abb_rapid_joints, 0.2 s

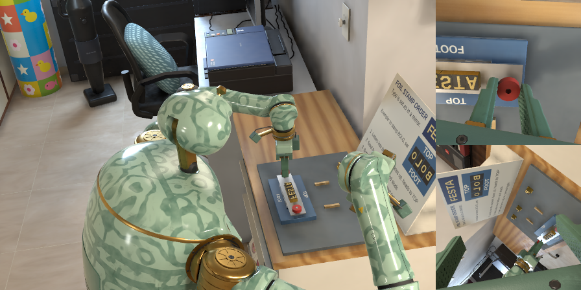R joints 90 49 -31 127 -129 110 -81, 504 -161 322, 53 53 -66, -68 -21 -71, 110. L joints 101 61 -85 110 -128 110 168, 509 299 70, 0 -1 -100, 43 90 -1, 26. Torso joints 176. Camera -98 -987 1096, 25 80 -54, 93 -36 -10
T_ROB_R: MoveAbsJ [90.3,49.4,-30.9,127.1,-128.7,109.8,-80.6], vmax, fine, tool0;
T_ROB_R: g_MoveTo 110.0;
T_ROB_L: MoveAbsJ [100.7,60.9,-85.0,110.3,-127.9,110.1,168.2], vmax, fine, tool0;
T_ROB_L: g_MoveTo 25.8;
Set_torso [176.1];

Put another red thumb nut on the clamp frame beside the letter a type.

T_ROB_L: MoveAbsJ [99.9,61.0,-85.1,110.7,-128.5,109.2,168.9], vmax, fine, tool0;
T_ROB_L: g_MoveTo 1.0;
